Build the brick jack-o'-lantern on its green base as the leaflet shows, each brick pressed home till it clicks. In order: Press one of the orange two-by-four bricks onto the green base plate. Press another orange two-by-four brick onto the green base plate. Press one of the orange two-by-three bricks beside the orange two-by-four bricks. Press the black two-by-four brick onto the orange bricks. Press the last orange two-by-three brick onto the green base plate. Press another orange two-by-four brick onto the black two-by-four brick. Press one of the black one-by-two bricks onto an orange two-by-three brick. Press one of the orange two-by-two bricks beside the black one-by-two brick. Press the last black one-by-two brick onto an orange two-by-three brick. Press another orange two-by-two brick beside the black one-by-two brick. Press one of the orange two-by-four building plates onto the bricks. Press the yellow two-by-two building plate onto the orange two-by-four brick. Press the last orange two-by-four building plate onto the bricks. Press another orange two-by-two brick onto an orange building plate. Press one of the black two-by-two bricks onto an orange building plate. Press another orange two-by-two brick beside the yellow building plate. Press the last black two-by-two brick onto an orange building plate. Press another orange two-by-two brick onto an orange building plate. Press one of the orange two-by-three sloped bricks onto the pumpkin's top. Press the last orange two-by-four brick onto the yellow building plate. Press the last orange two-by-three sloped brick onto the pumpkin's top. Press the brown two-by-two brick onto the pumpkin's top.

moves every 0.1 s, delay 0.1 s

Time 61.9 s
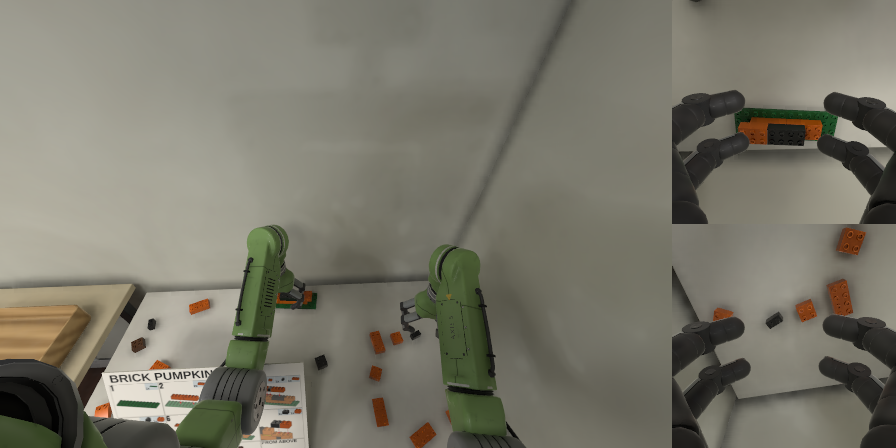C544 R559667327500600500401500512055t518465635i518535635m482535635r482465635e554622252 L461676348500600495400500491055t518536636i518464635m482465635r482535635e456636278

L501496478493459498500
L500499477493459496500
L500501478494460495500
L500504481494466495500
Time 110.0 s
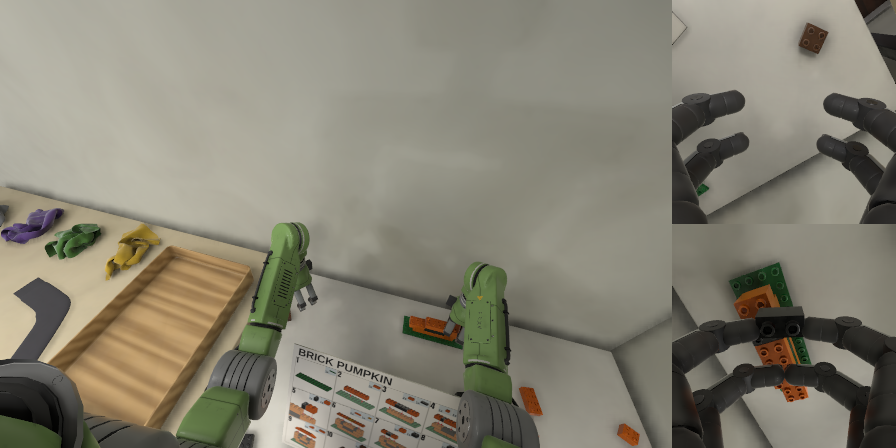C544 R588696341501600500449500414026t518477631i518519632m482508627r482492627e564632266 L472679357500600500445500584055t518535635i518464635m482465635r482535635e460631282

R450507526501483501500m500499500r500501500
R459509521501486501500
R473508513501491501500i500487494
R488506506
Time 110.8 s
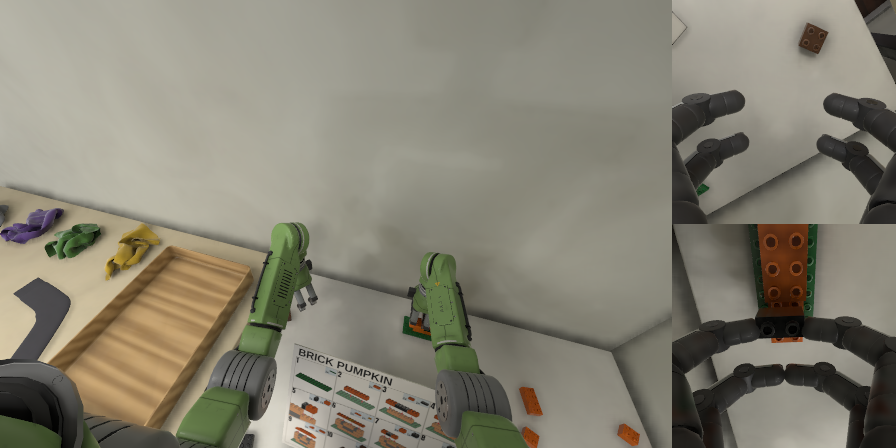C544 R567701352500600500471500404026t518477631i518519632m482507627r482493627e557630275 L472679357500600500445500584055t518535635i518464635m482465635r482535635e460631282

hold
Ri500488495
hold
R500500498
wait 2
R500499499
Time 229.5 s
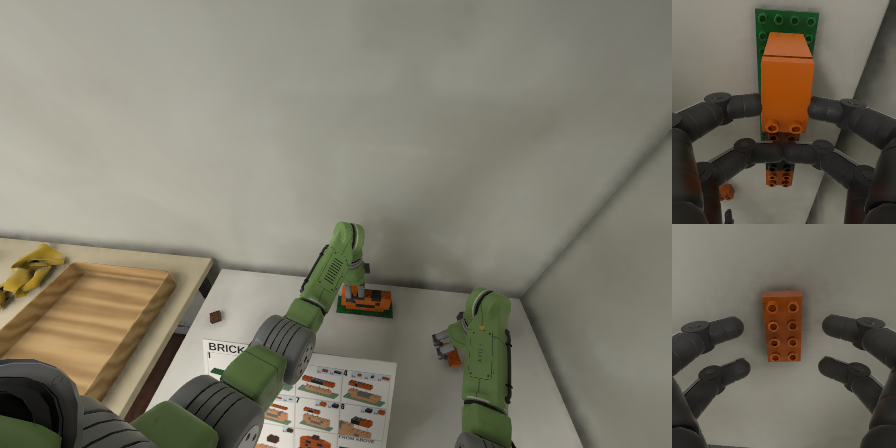C544 R588702325499600500400499493055t519464635i518535635m482535635r482464635e560640253 L517686366515599500507499600026t518521630i518480631m482494626r482507626e477624296

hold
L497512497500500497500
L496513496500500494500
L496513496500500495500
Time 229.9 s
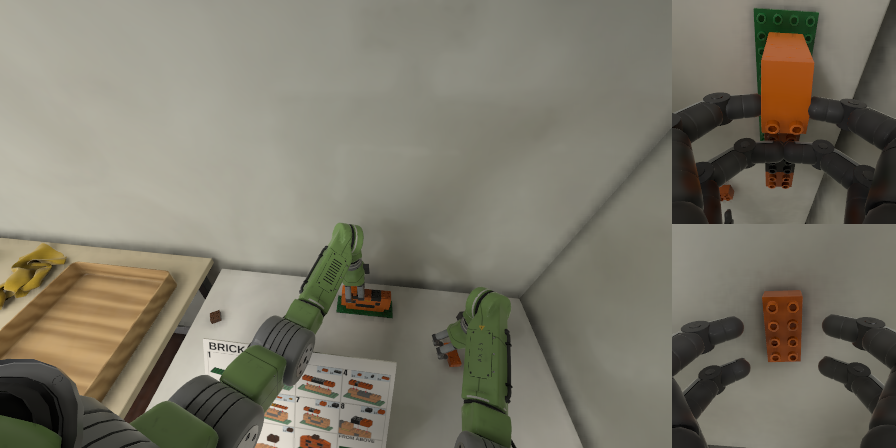C544 R588702326499600500400499493055t519464635i518535635m482535635r482464635e560640254 L517687366517599501507498600026t518521629i518479630m482494626r482507626e476625296

hold
hold
hold
R500512500499500499500t500506495i500495495m500495495r500506495 L498506498t500492497i500514495m500505497r500495497
R500523499499501499500t500512495i500489495m500489495r500511495 L499501499500500500500t500500501i500501500m500501500r500499500
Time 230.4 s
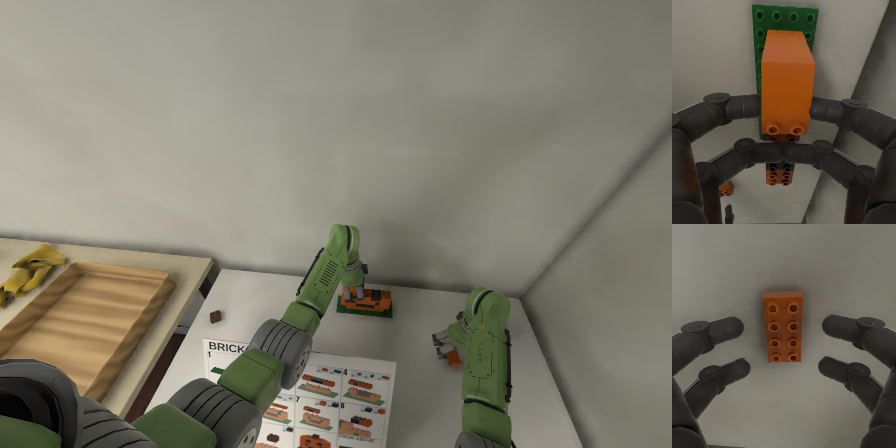C544 R588702326499600500400499493055t519464635i518535635m482535635r482464635e560640254 L517687367520598501507497600026t518522629i518480630m482494626r482507626e475626295

R499520499i500489496m500489496r500512496 L499500499t500501500i500499500m500499500r500501500
R499508499i500490499m500491499r500510499 Lt500502500i500499500m500498500r500502500
Rt500503500i500489500m500489500r500511500 Lt500503500i500499500m500497500r500503500
Rt500503500i500495500m500495500r500505500 L499497498t500503499i500498500m500497500r500503500
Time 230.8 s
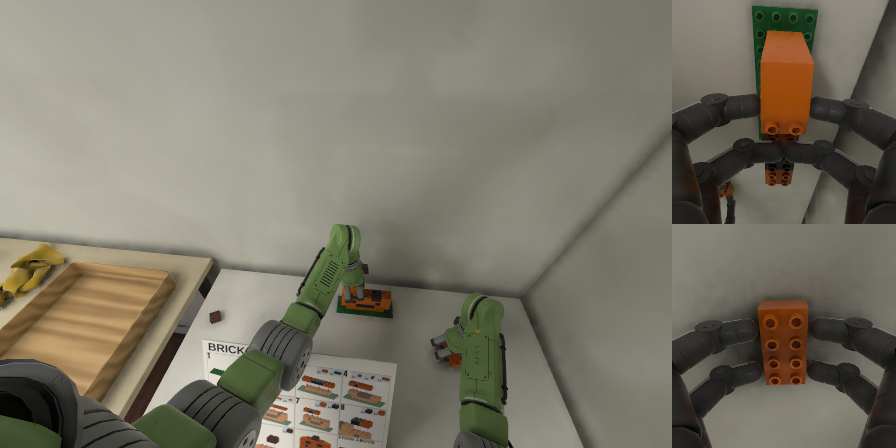C544 R588709325500600499400500494033t519476630i518524631m482524631r482476631e560641253 L517687365519598501507497600030t518523630i518478630m482493626r482508626e475626293

R500499499t500501500i500500499m500499499r500501499 L499487499t500508500i500492500m500486502r500514502
R500499499t500507497i500493496m500492495r500509495 L496477498500498501500t500510503i500487505m500478504r500521504
R499494500t500512494i500484491m500483490r500517490 L482473492499488508500t501510508i500486508m500477508r500522508
R495486502500497500500t500515492i500478487m500478487r500523487 L466474486497476514500t501505504i500492505m500484507r500516507
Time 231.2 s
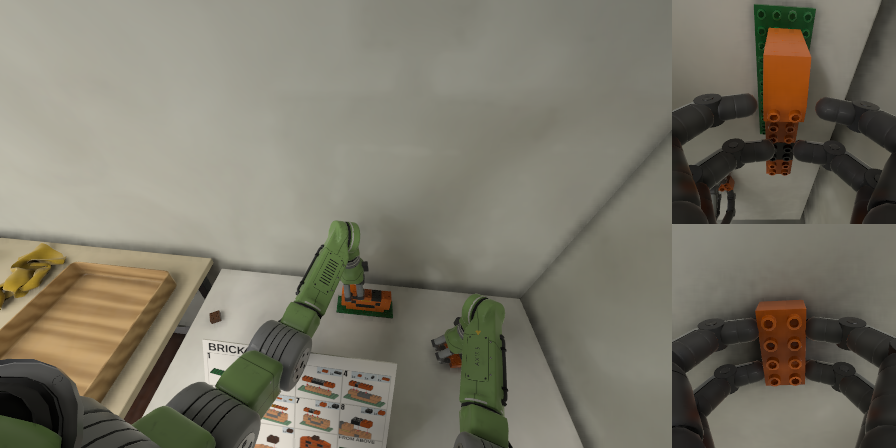C544 R588709324500600499400500494029t519477630i518521631m482522631r482478631e560641253 L517682365519598502506497600043t517531630i518472631m482482628r482519628e475626293

R475472515500484500500t500513493i500479488r500521488 L455477482496468514500t501501503i500498501m500491505
R454461529500471500500m500479490r500521489 L452480481496466510500r500504502
R446460535500466500500i500479489 L456487483497470505500
R448466533500467500500 L465493488498476502500
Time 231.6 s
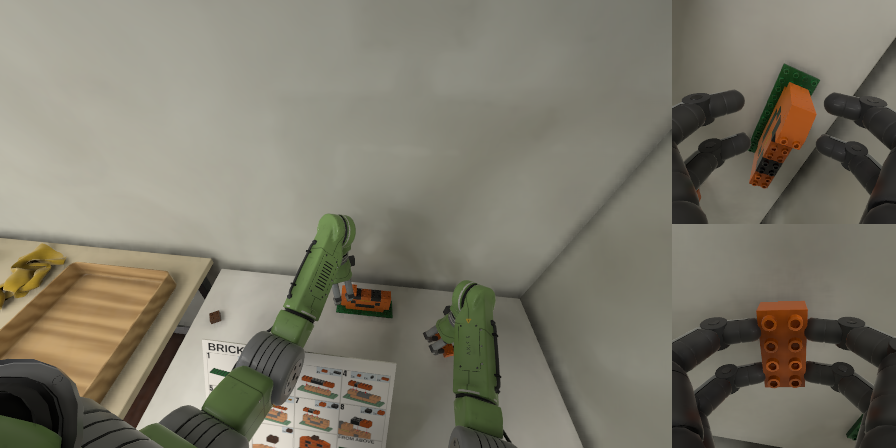C544 R578699331500600500404500473026t519479630i518521630m482521630r482479630e558638257 L499672359502600502465499594055t518535636i518464636m482465635r482534635e471627287

R450470532500468500500 L480497493499486501500t500500499
R451472532500468501500 L493499497
R451475532500468501500
R450478532500467501500
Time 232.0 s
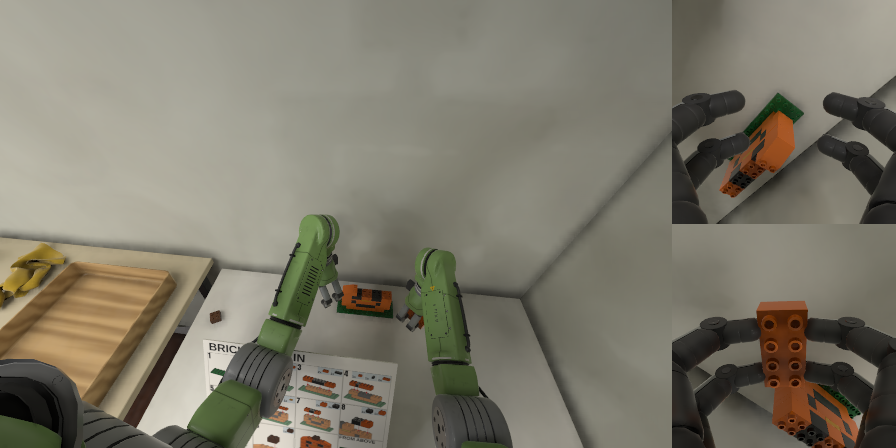C544 R557685345501600500428501431026t519479630i518521630m482521630r482479630e554631268 L491670355500600501445499584055t518535635i518465635m482465635r482535635e468628284

R448485533500466501500 L500499499
R448491533500466501500
R455497528500471500500
R465500521501478500500
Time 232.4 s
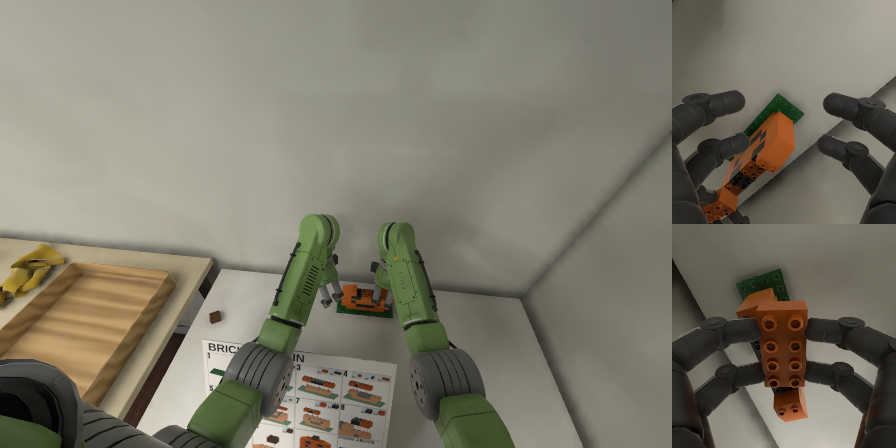C544 R535679359501600499469499405026t519479630i518521630m482521630r482479630e545622283 L491670355500600500446500584055t518535635i518465635m482465635r482535635e468628284

R481503511501488501500
R495504503
hold
hold
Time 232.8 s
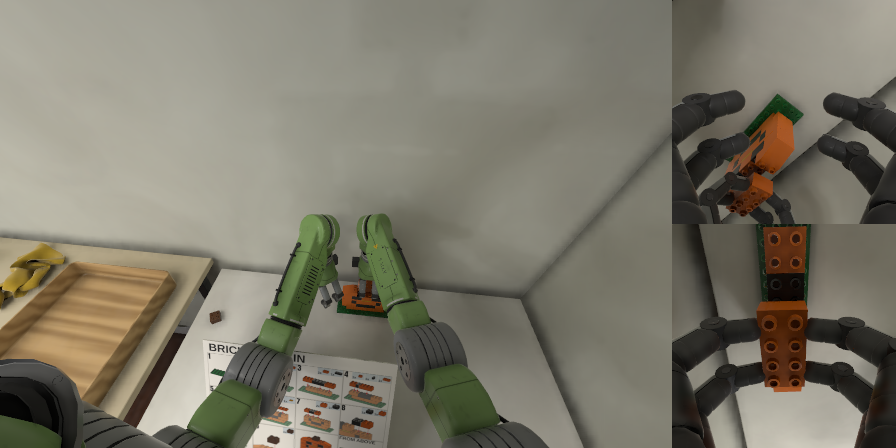C544 R526680365501600498490499401026t519479630i518521630m482521630r482479630e541617289 L491670355500600500446500584055t518535635i518465635m482465635r482535635e468628283

R501499499501500501500
hold
hold
R499506497
